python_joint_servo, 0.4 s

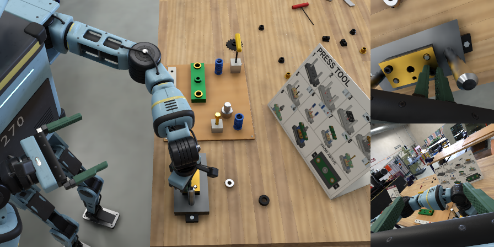R joints 61 31 -16 137 -114 68 36, 410 -86 454, 56 83 -9, 77 -55 -33, 110. L joints 92 10 -92 60 83 -82 -137, 562 65 63, 1 1 -100, -14 -99 -1, 12. Torso joints 502. Base. Camera 771 -382 1102, -24 52 -82, 93 38 -3
right.servo_j([1.068, 0.538, -0.271, 2.383, -1.995, 1.191, 0.636])
right.gripper.move(0.110)
left.servo_j([1.598, 0.175, -1.610, 1.054, 1.445, -1.425, -2.392])
left.gripper.move(0.012)
torso.move(0.502)
base.move(0.000, 0.000, 0.000)

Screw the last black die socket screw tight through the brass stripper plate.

left.servo_j([1.598, 0.174, -1.610, 1.053, 1.445, -1.425, -2.391])
left.gripper.move(0.027)
